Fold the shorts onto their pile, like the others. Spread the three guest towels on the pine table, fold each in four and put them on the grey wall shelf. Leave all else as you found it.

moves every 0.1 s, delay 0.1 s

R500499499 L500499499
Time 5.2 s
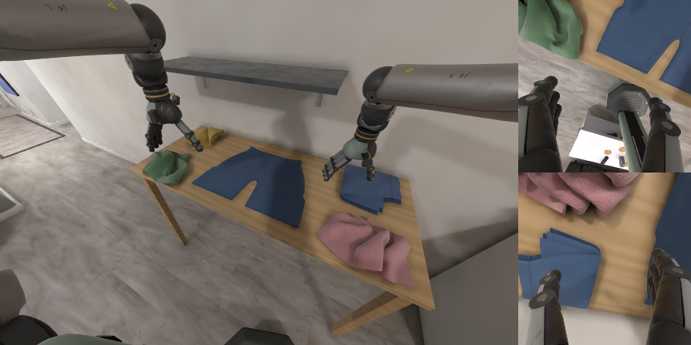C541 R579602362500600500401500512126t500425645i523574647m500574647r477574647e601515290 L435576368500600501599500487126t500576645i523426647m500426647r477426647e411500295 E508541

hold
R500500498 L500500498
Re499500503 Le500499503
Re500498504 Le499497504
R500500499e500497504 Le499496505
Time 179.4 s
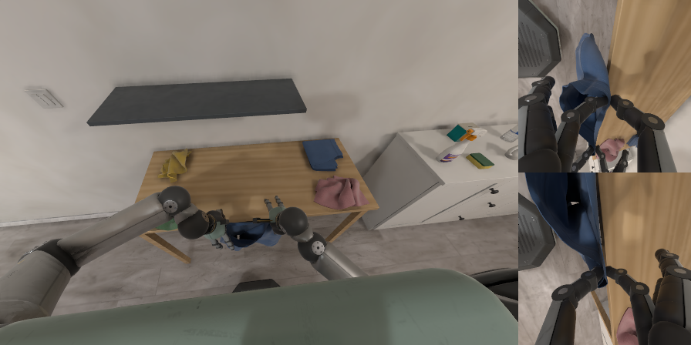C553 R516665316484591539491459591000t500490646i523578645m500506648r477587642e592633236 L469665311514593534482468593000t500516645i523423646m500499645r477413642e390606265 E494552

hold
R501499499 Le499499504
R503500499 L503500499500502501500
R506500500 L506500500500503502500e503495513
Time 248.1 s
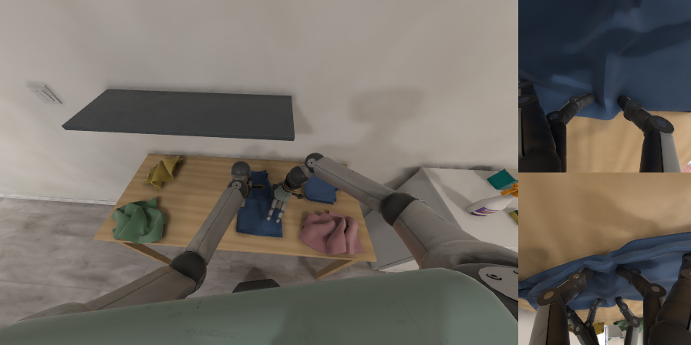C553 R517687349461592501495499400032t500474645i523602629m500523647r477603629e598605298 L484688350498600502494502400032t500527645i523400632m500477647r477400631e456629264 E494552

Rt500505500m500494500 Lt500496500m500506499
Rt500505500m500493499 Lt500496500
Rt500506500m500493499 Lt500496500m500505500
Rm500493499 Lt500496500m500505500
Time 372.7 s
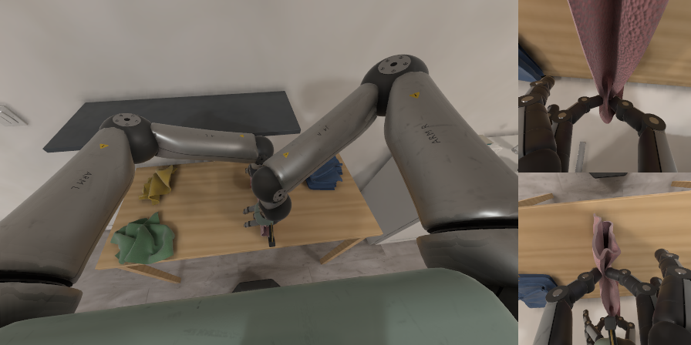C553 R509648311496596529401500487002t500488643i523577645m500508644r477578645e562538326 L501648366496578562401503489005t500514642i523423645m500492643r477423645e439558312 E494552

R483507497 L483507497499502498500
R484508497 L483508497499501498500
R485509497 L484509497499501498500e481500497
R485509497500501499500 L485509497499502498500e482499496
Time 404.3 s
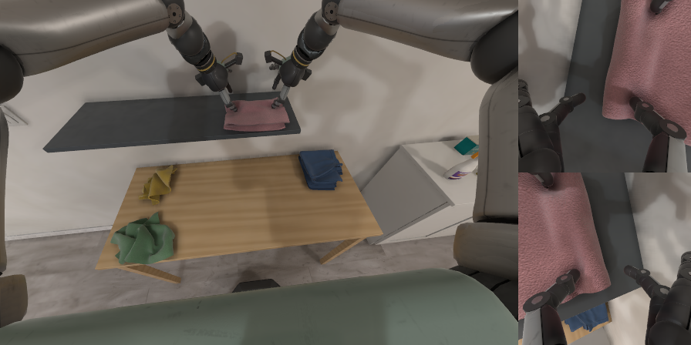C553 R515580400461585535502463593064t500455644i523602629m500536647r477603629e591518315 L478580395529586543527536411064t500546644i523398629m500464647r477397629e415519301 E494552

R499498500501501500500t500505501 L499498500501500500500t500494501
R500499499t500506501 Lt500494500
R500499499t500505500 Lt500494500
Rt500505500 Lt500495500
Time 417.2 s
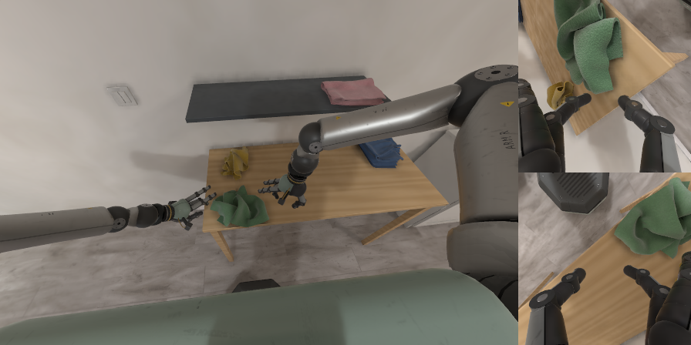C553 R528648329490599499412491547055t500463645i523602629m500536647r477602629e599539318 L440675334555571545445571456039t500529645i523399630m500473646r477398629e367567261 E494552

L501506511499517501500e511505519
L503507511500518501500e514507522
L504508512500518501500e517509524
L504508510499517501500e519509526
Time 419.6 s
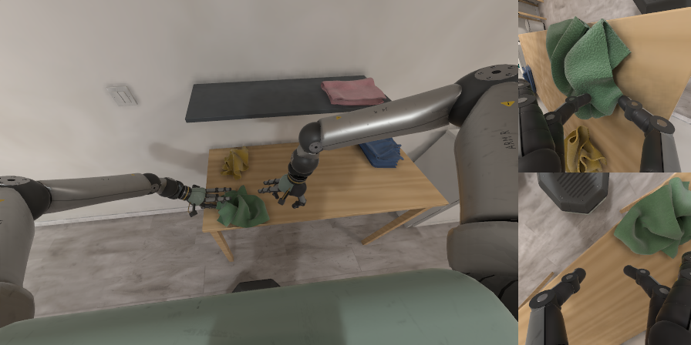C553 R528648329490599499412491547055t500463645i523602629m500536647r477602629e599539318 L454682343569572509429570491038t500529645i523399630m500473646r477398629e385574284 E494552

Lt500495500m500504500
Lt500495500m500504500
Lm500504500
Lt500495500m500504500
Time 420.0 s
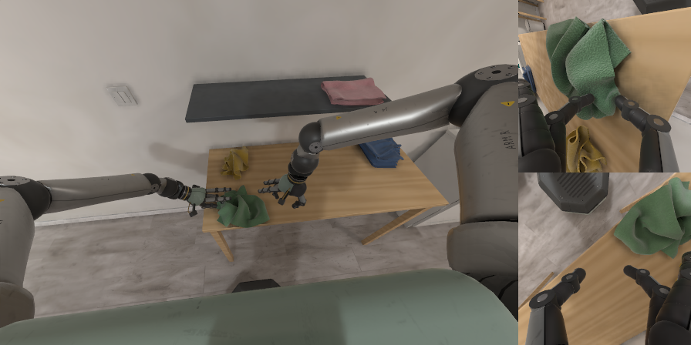C553 R528648329490599499412491547055t500463645i523602629m500536647r477602629e599539318 L454682343569572509429570491027t500523645i523399630m500478646r477398629e385574284 E494552

Lt500495500m500504500
Lm500504500
Lt500495500m500504500
Lt500496500m500504500
Lt500496500m500504500
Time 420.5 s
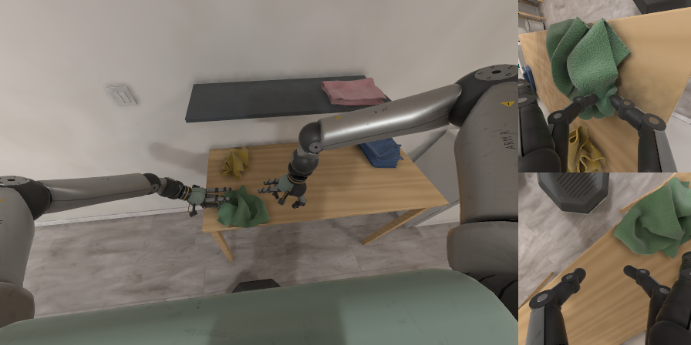C553 R528648329490599499412491547055t500463645i523602629m500536647r477602629e599539318 L454682343569572509429570491017t500518645i523399630m500483646r477398629e385574284 E494552

Lt500495500m500504500
Lm500505500
Lt500495500m500505500
Lt500495500m500505500
Lt500495500m500505500
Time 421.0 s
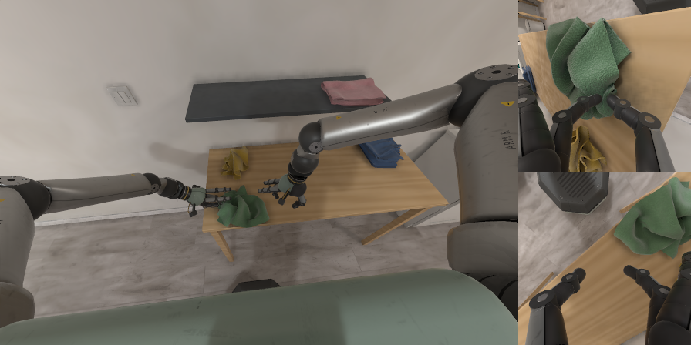C553 R528648329490599499412491547055t500463645i523602629m500536647r477602629e599539318 L454682343569572509429570491005t500512645i523399630m500489647r477398629e385574284 E494552

Lt500495500m500506500
Lt500494499m500507499
Lt500495499m500508499
Lt500488495i500500499m500518492r500501501
Lt500478488i500503502m500531481r500504503
Lt500470482i500506505m500541471r500507506
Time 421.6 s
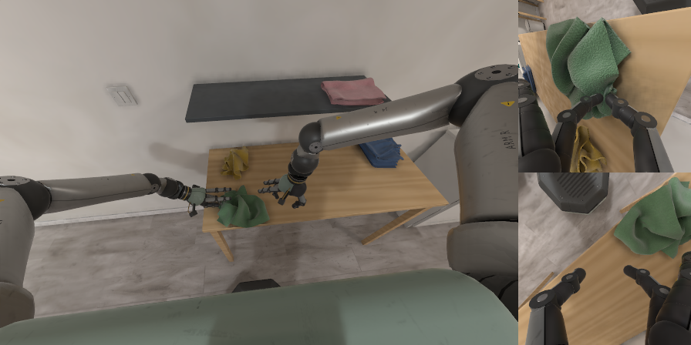C553 R528648329490599499412491547055t500463645i523602629m500536647r477602629e599539318 L454682343569572509429570491001t500510647i523399631m500491649r477398629e385574284 E494552

Li500506505r500507505
Li500505503r500506505
Li500504503m500540472r500506505
Lr500507504
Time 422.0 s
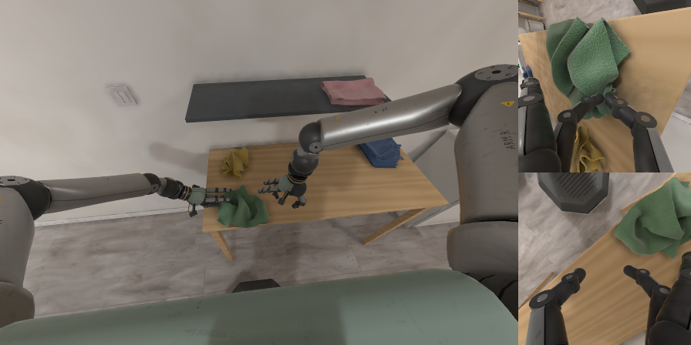C553 R528648329490599499412492547055t500463645i523602629m500536647r477602629e599539318 L454682343569572509429570491000t500509646i523407637m500492648r477405635e385574284 E494552

Li500505503r500505504
Li500502501r500505503
Lr500506503
Li500502501r500504502
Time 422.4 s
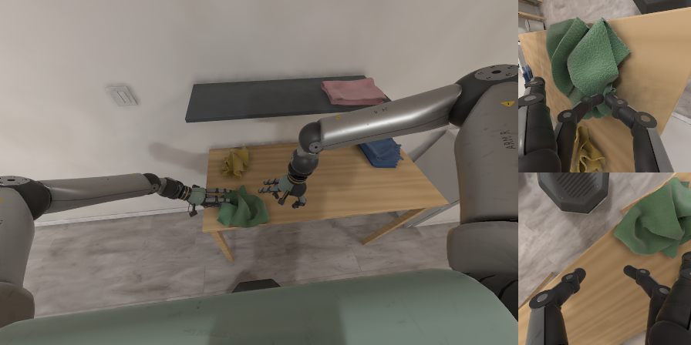C553 R528648329490599499412491547055t500463645i523602629m500536647r477602629e599539318 L454682343569572509429570491000t500509646i523413641m500492648r477411640e384574284 E494552

Li500504502r500504502
Lr500504502
L500498499t500475485i500501500m500535476r500502501
L499497499500500501500t500493494i500492495m500514490r500492495
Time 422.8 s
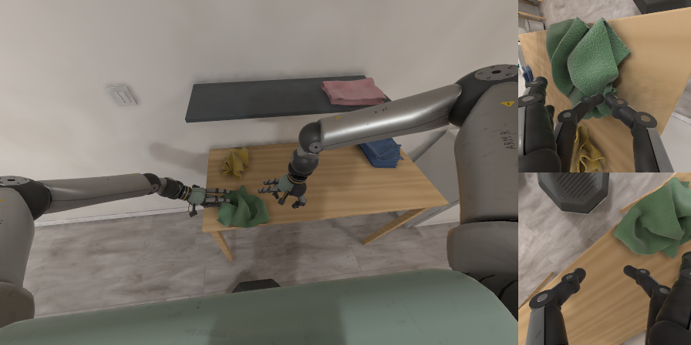C553 R528648329490599499412491547055t500463645i523602629m500536647r477602629e599539318 L454682343569572509429570491000t500509646i523415642m500492648r477417643e385574284 E494552

L497496499500500502500t500515499i500487491m500488498r500486492
L496495498500500502500t500522499i500487491m500478499r500487491
L495494498500500503500t500525500i500488491m500475500r500487490
L493493497499500503500t500516500m500484501r500491492
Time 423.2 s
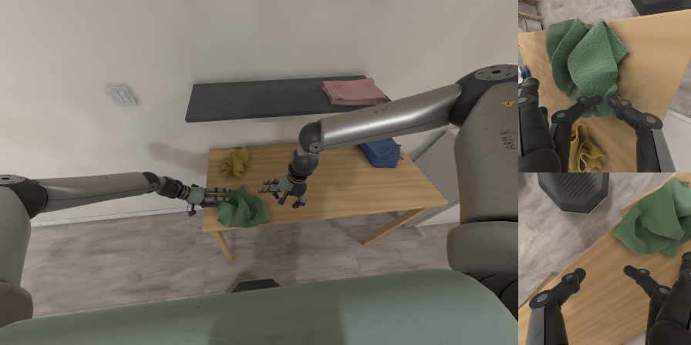C553 R528648329490599499412492547055t500463645i523602629m500536647r477602629e599539318 L452681343568573509427568491016t500518645i523405635m500484646r477407637e384572284 E494552

L493492497499500503500t500507500m500494500
L493492498500500504500
L493492498500500504500
L494492498500500504500r500499500
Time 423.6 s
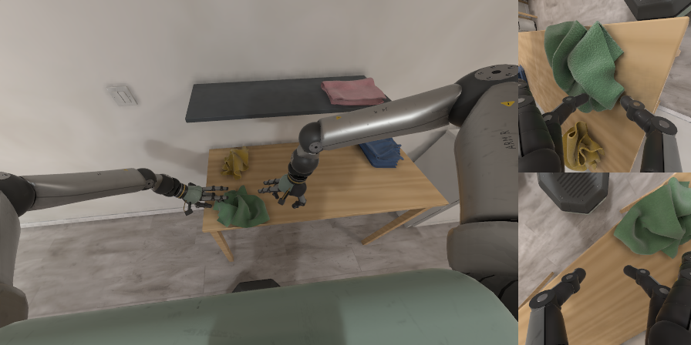C553 R528648329490599499412492547055t500463645i523602629m500536647r477602629e599539318 L449678342564577508424564490046t500533645i523397629m500469646r477398629e382568283 E494552

L494493497499500503500
L495493498499500503500e498498498
L495494498
L497496498500500502500
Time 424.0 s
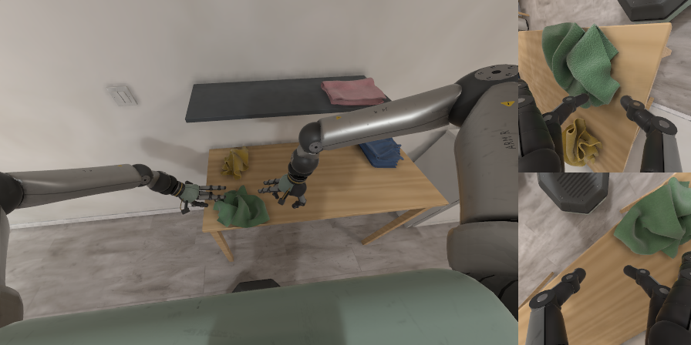C553 R528648329490599499412492547055t500463645i523602629m500536647r477602629e599539318 L446676342560580508421560490046t500533645i523397629m500469646r477397629e380565282 E494552

L499497498
hold
hold
L500499500
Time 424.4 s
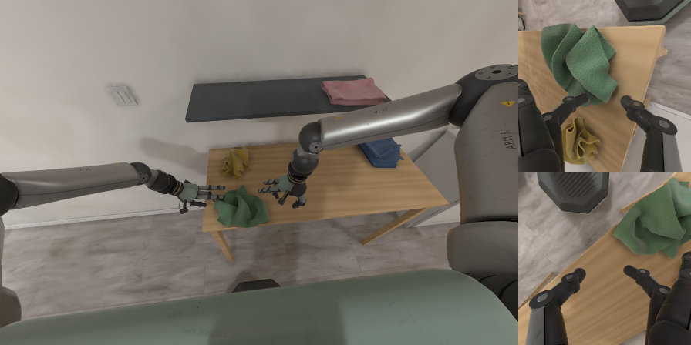C553 R528648329490599499412492547055t500463645i523602629m500536647r477602629e599539318 L445675341558581508420559489046t500533645i523397629m500469646r477397629e379564281 E494552

hold
R500500497501501501500t500504500m500496500 L500498499t500504500m500496500
R499502495502502502500t500503499m500496499 L499497497500498500500t500507500m500493500
R499504491504504504500t500511498i500497503m500483497r500498502 L497496496499496500500t500510500m500490500
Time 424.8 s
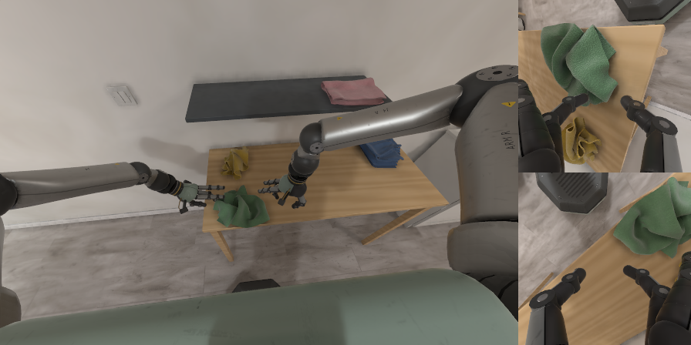C553 R528648328489599500412490547053t500464645i523602629m500534647r477602629e599539317 L445674341558581508420559489049t500534645i523397629m500467646r477397629e379564281 E494552

R498506487506507505500t500502500i500501500m500498500r500500499 L495494495499495500500t500510500m500491500
R497508484508509507500t500505500i500500501m500494500r500500499 L494493493499494499500
R496511483509510509500t500499501i500501499m500505501r500502498 L492492491498492499500
R496512483509510509500r500504496 L492492490498492500500
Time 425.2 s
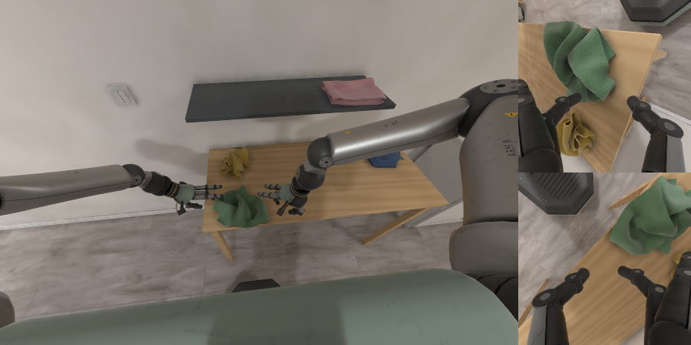C553 R526652323481597512420478555040t500469644i523602630m500527646r477599632e604543315 L442672339558581511422559481068t500543645i523397629m500458646r477397629e376563277 E494552

R496512483510511509500r500504496 L493491490498492500500
R495512484510511509500r500504496 L493492489498491499500
R495513485510510509500e517536486 L492492488498491499500
R495514487510510509500e520541480 L492492488498492499500
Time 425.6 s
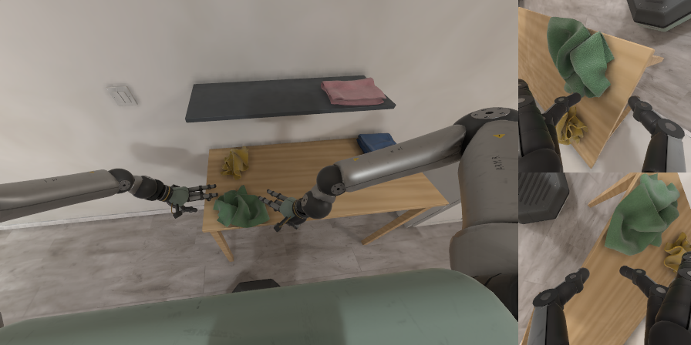C553 R523657317471591529434459563044t500468645i523602629m500530646r477600632e610554312 L439669335557581516426559469069t500544645i523397629m500458646r477397629e371562270 E494552

R494514489510511510500e523543474 L493492488498492499500
R494513491509510509500e521541472 L494493488498492499500
R498510494508507505500e514534476 L495494490499494500500
R497508497507506504500e507529482 L496494492499495500500
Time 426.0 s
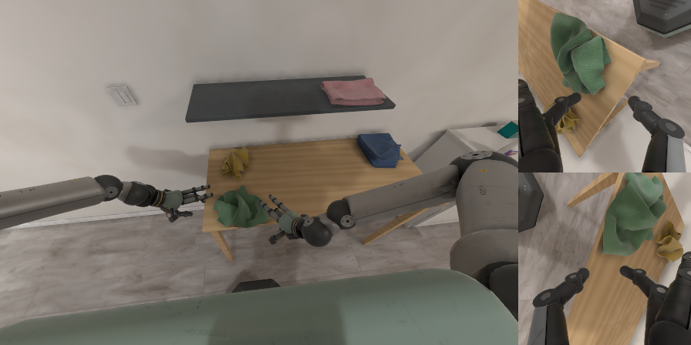C553 R521663313466582545450443565044t500468645i523602629m500530646r477600631e619572303 L435666330556580521431559458069t500544645i523397629m500458646r477397629e366561262 E494552

R496508498506506504500e498529488 L496496493499496499500
R495508498507505504500e490532493 L497496492499496499500
R496508498507505503500e482535496 L497496491499495499500
R497508498507506503500e477537496 L496495491499495499500
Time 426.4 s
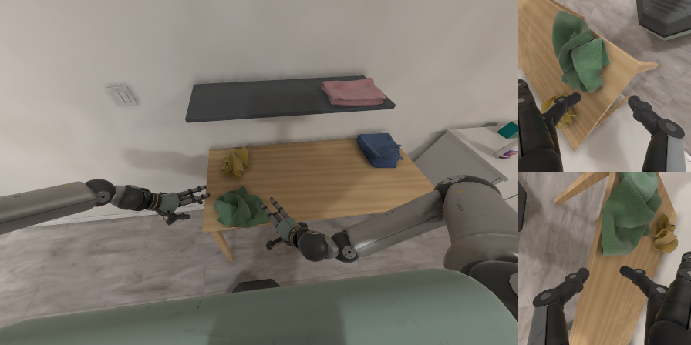C553 R519667312466577554458437565044t500468645i523602629m500530646r477600631e618585297 L434664327555580523434559453069t500544645i523397629m500458646r477397629e364560257 E494552

R497509498508506503500e474540494 L496496491499495499500
R496511497509507503500e471545487 L496495489499494499500
R494513497511508504500e476551470 L496494486498493499500
R493514497512509504500e484553450 L496493484498493499500
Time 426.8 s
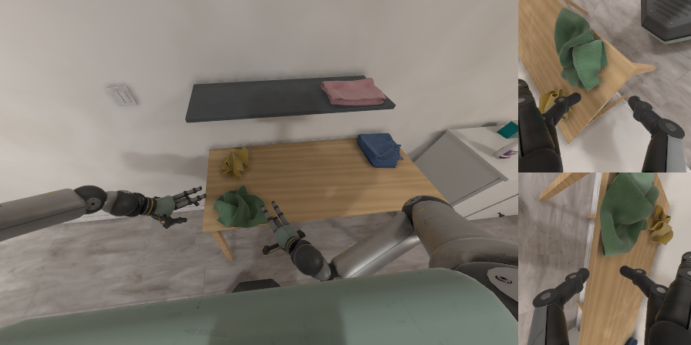C553 R518672311469569565469428562044t500468645i523602629m500530646r477600631e609602293 L432662323554580527440559446069t500544645i523397629m500458646r477397629e362559251 E494552

R494515497512510504500e489549439 L495493483499493499500
R495516497512510504500e487541440 L495493482499492499500
R495514498512509504500e483530450 L495494483498492499500
R495513499511508504500e482523460 L496495486498493499500
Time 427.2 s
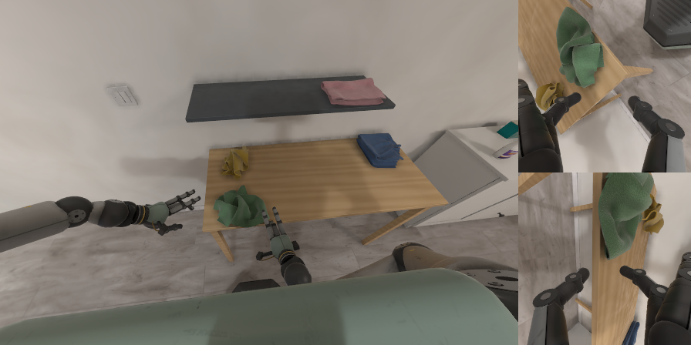C552 R516679310476556579482417553044t500468645i523602629m500530646r477600631e603622270 L429660316552580531448558438069t500544645i523397629m500458646r477397629e359558241 E494552

R496510500508506503500e484515473 L497496489499495499500
R497507499505504502500e488510482 L499497492499497500500
hold
hold
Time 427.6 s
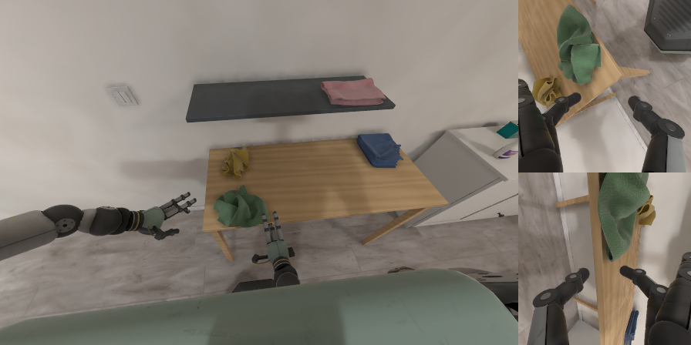C552 R514683310481547586490412546044t500468645i523602629m500530646r477600631e597629257 L428658312550580533453558433069t500544645i523397629m500458646r477397629e359557235 E494552

L501499499
hold
R501499500t500497500m500503500
R500496501498499499500t500494500m500506500e504498500
R499493503495497499500e509495500
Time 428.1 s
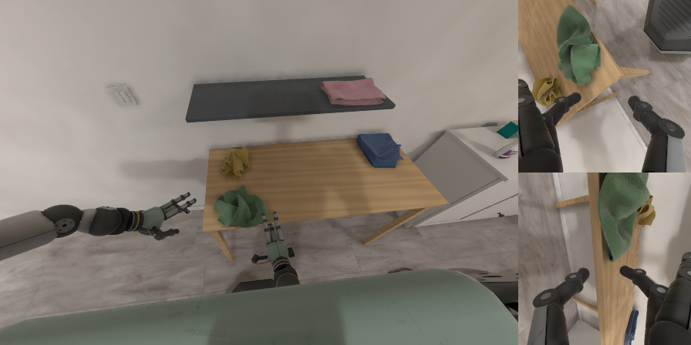C553 R514682310481547586489412546045t500468645i523602629m500530646r477600631e597629257 L428658312550580533452558433069t500544645i523397629m500458646r477397629e359557234 E494552

R499490505493495498500e514492505
R498488507491493497500e516488516
R497487509488491496500e517484524
R496487510487490496500e519481527
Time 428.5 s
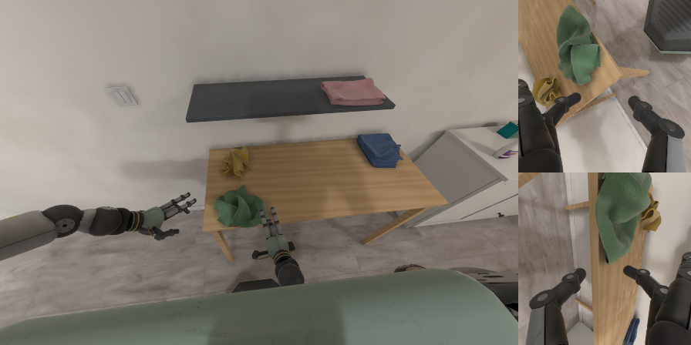C552 R513679312477556579483417554055t500463645i523602629m500536646r477600631e602626260 L428658312550580533452558433069t500544645i523397629m500458646r477397629e359557235 E494552

R495488510487490496500e521477527
R495490509488491496500
R496492507490492496500
R497496505492494497500
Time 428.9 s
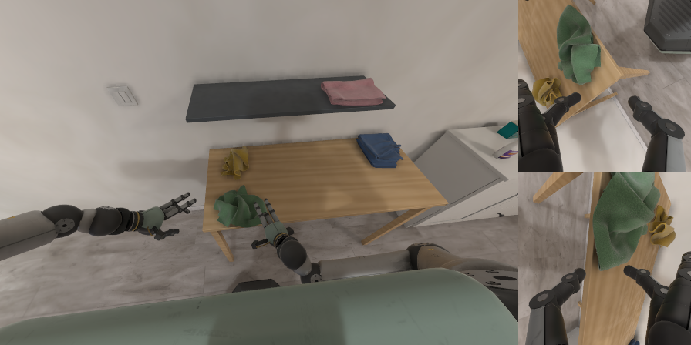C553 R510674316471572563469430565055t500463645i523602629m500536646r477600631e610617270 L428658312550580533452558433069t500544645i523397629m500458646r477397629e359557234 E494552

R497497504493495498500 L501499499
R497498504493494497500e504500493
R497499505493494496500e495509491
R496500506493494496500e484518488
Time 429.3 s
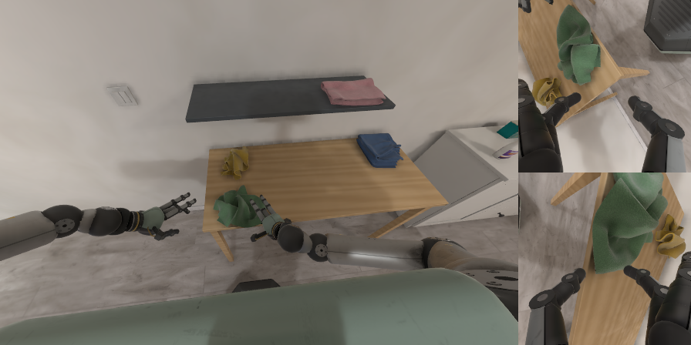C553 R508673319470580553459440568055t500463645i523602629m500536646r477600631e614614271 L428658312550580533452558433069t500544645i523397629m500458646r477397629e358557234 E494552

R497501506493494496500e475524486
R496501507493494495500e463528488
R495502507493494494500e453528495
R494502508493493494500e450522508
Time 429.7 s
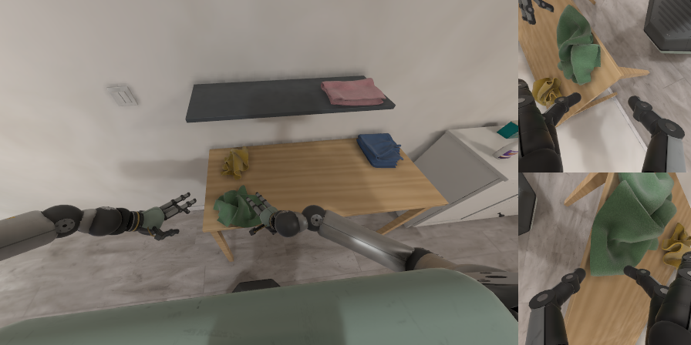C553 R506673322472586542450449570055t500463645i523602629m500536646r477600631e604623266 L428658312550580533452558433069t500544645i523397629m500458646r477397629e358557234 E494552

R492501508492492495500e463502537
R491501508492492494500e481477565
R495502509491492492500e491461572
R499503508490492492500e491459562
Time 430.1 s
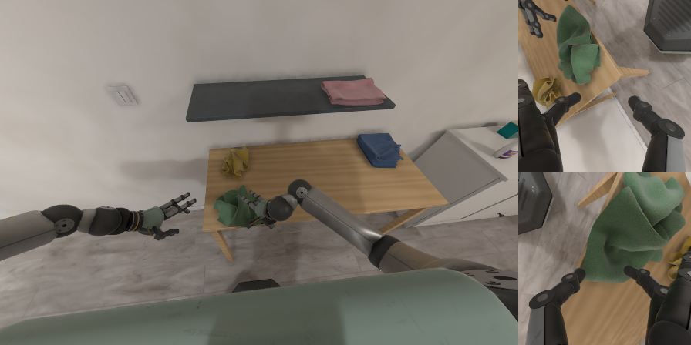C553 R503674326475592530439461569055t500463645i523602629m500536646r477600631e590623280 L428658312550580533452558433069t500544645i523397629m500458646r477397629e359557234 E494552

R500503505491493493500e490464548
R500505502494496496500e493477528
R500507501498498498500e498489512
R500511500e501494506
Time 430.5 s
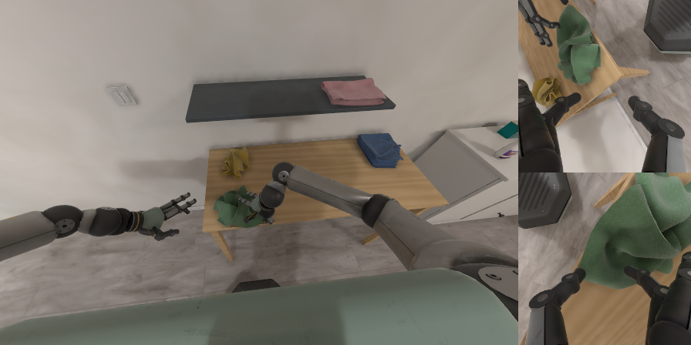C553 R502676328482597517429475566055t500463645i523602629m500536646r477600631e587610300 L428659311550580533452557433069t500544645i523397629m500458646r477397629e359557233 E494552

R500513500e503494505
R501514500e503495504
R501512501e503497502
R501510500e502500500
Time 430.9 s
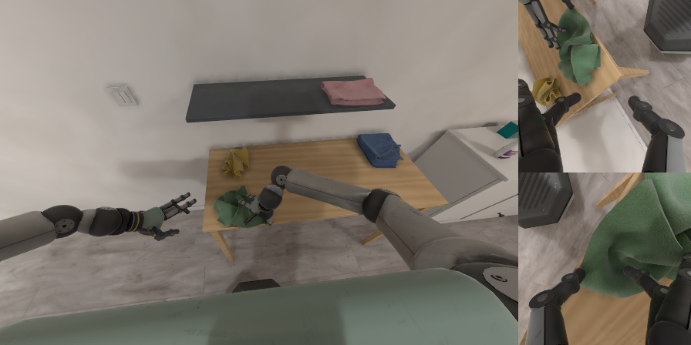C553 R502682328483597517429476566055t500463645i523602629m500536646r477600631e587607302 L428658311550580533452558433069t500544645i523397629m500458646r477397629e359557234 E494552

R501507499500500501500
R501503498
hold
hold
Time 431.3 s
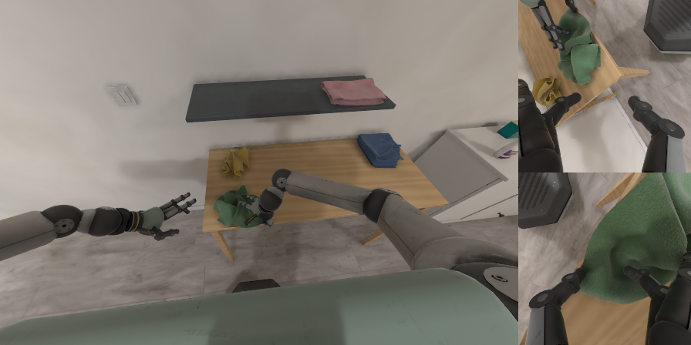C553 R502685329482597517429476566055t500463645i523603629m500536646r477600631e588607302 L428658311550580533452558433069t500544645i523397629m500458646r477397629e359557234 E494552

Rt500501500m500499500r500503498
Rt500505500m500495500
hold
Rt500505500
Rt500505500m500496500
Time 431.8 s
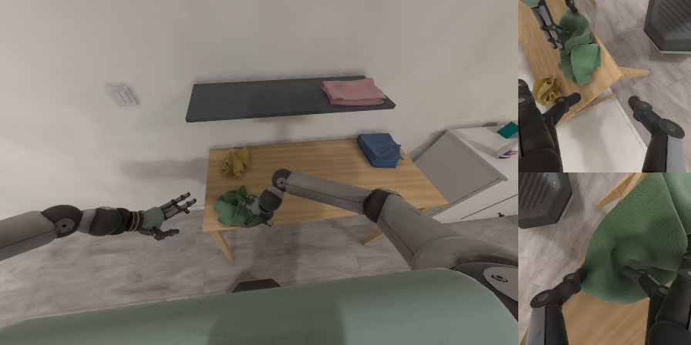C553 R502685328482597516429476566049t500466645i523603629m500533646r477602630e588607302 L428658311550580533452558433069t500544645i523397629m500458646r477397629e359557234 E494552

Rt500504500m500496500
Rt500504500m500496500
Rt500504500m500496500
Rt500504500m500496500
Rt500504500m500496500
Rt500504500m500496500
Rt500504500m500496500
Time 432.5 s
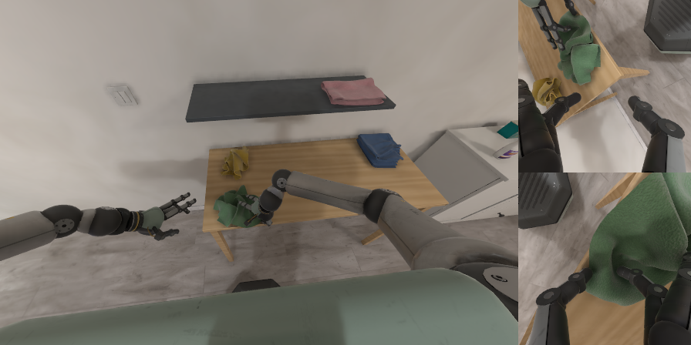C553 R502685328482597516429476566034t500473645i523603629m500526646r477603629e588607302 L428658311550580533452558433069t500544645i523397629m500458646r477397629e359557234 E494552

Rt500504500m500496500
Rt500504500m500496500
Rt500504500m500496500
Rt500504500m500496500
Rt500504500m500496500
Rt500504500m500496500
Rt500504500m500496500
Rt500504500m500496500
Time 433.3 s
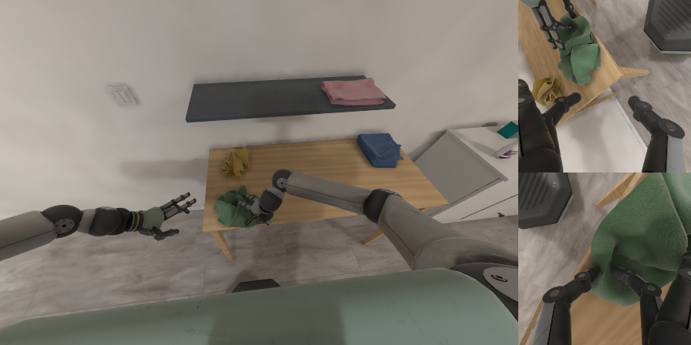C553 R502685328482597517429476566015t500483645i523603629m500516646r477603629e588607302 L428658311550580533452558433069t500544645i523397629m500458646r477397629e359557234 E494552

Rt500504500m500496500
Rt500504500m500496500
Rt500504500m500496500
Rt500504500m500495500
Rt500504500m500495500
Rt500505500m500494500
Rt500505500m500493499
Rt500506500m500492499
Rt500507497i500499501m500488495r500499501
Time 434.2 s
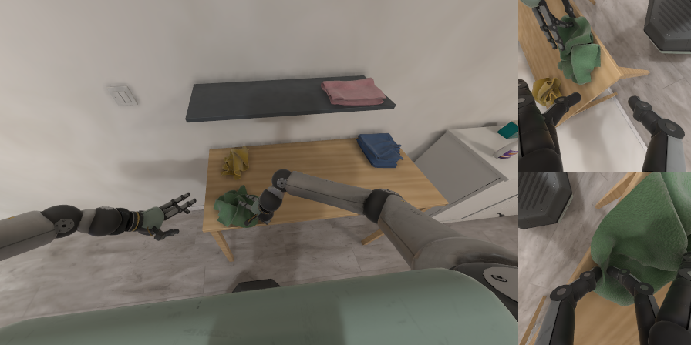C553 R502685328482597517429476566004t500489646i523603629m500510649r477603629e588607302 L428658311550580533452558433069t500544645i523397629m500458646r477397629e359557234 E494552

Rt500518491i500496503m500473486r500495504
Rt500527484i500494505m500461474r500494505
Rt500529483i500494505m500458471r500494505
Ri500494505r500494505
Ri500494505m500459472r500494505
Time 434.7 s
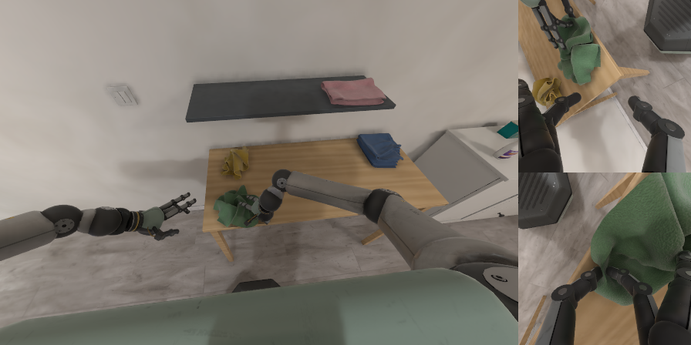C553 R502685328482597517429476566001t500490646i523598633m500509648r477598633e588607302 L428658311550580533452558433069t500544645i523397629m500458646r477397629e359557234 E494552

Ri500493505r500493505
Ri500493505r500493504
Ri500496503r500496503
Ri500496502r500495503
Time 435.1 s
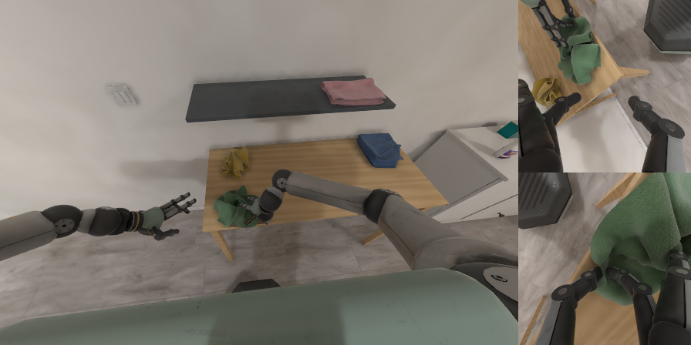C553 R502685328482597517429476566001t500490646i523591638m500509648r477591639e588607302 L428658311550580533452558433069t500544645i523397629m500458646r477397629e359557234 E494552

Ri500499501r500494503
Rr500498501
Ri500497501r500498501
Ri500499501r500497501
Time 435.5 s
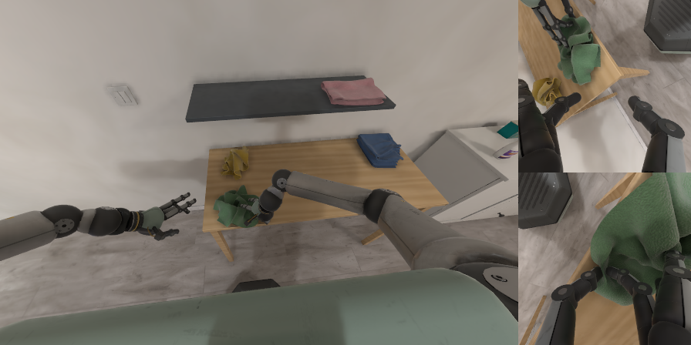C553 R502685328482597517429476566001t500490646i523589640m500509648r477584642e588607302 L428658311550580533452558433069t500544645i523397629m500458646r477397629e359557234 E494552

Ri500499500r500497502
R501500499i500498501r500497501
Ri500501499r500497501
Rr500499500
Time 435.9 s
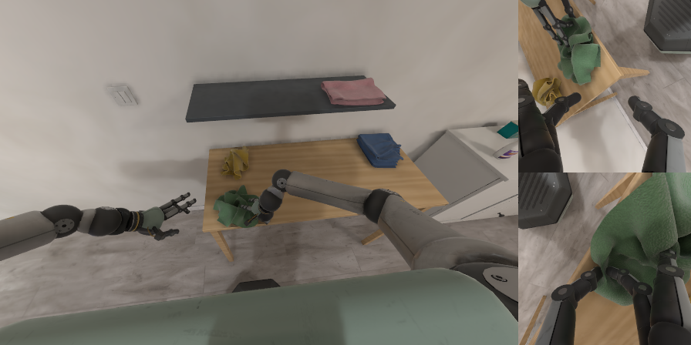C553 R502685328482597517429476566001t500490646i523583644m500509648r477581644e588607302 L428658311550580533452558433069t500544645i523397629m500458646r477397629e359557234 E494552

Rr500497501
Ri500505497
hold
hold
R501494500499500501500
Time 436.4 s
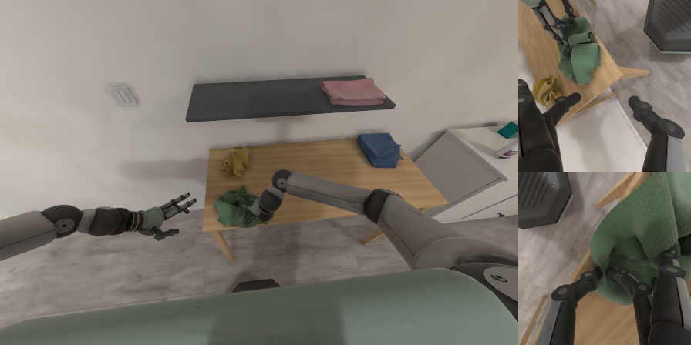C553 R502685328482597517429476566001t500490646i523586642m500509648r477578645e588607302 L428658311550580533452558433069t500544645i523397629m500458646r477397629e359557234 E494552

R501487500
R500480501498501502500e501488510
R499474501497502503500e502480515
R499468502496502503500e504472519
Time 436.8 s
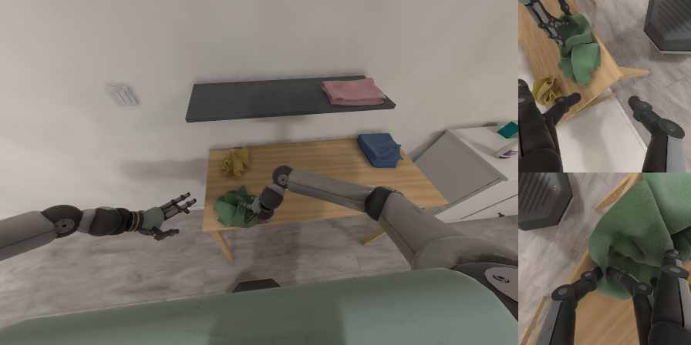C553 R501680328480597515430476567001t500490646i523588641m500509648r477578645e588605304 L428658311550580533452558433069t500544645i523397629m500458646r477397629e359557234 E494552

R499464503496502504500e505467520
R499462503494502505500e507465519
R498462503492502506500e508464517
R498463504491502507500e507463515
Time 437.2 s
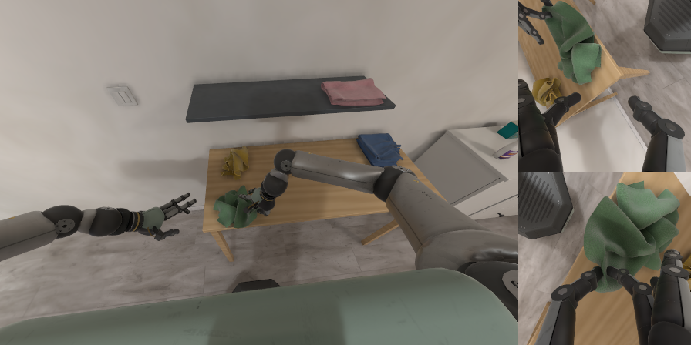C553 R500665330475596509433476570001t500490646i523588641m500509648r477578645e591591312 L428659311550580533452558433069t500544645i523397629m500458646r477397629e359557234 E494552

R498465504491501507500e508466511
R499478503494501504500e504480506
Re499493503
hold
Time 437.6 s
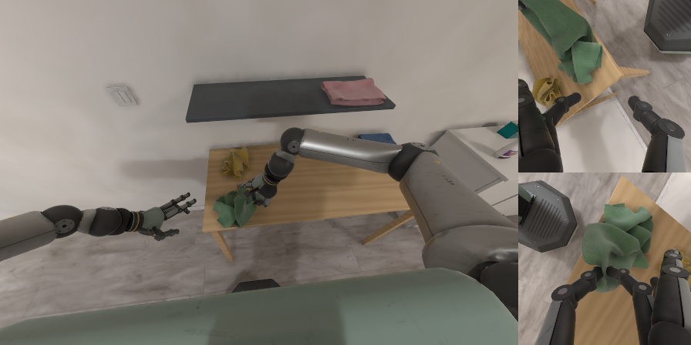C553 R499652331467595499436479574001t500490646i523588641m500509648r477578645e594578316 L428658311550580533452558433069t500544645i523397629m500458646r477397629e359557234 E494552

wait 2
R501499499
hold
R501495500498500501500
R499481502495501504500e504489502
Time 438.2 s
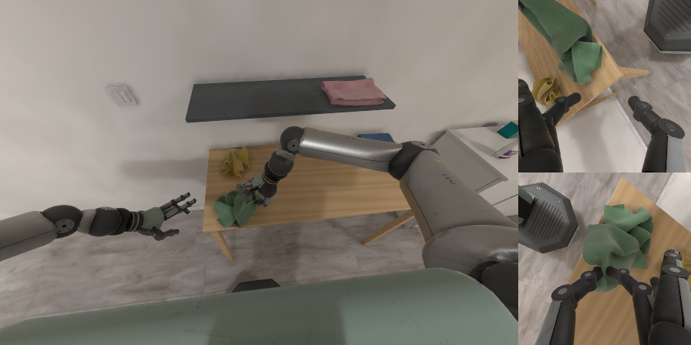C553 R499652331467595498437479574001t500490646i523588641m500509648r477578645e594578317 L428658311550580533452558433069t500544645i523397629m500458646r477397629e359557234 E494552

R498468504492502507500e506478504
R499463504490502507500e507478503
R500462504490502507500e509478501
R501463503491501508500e510478500
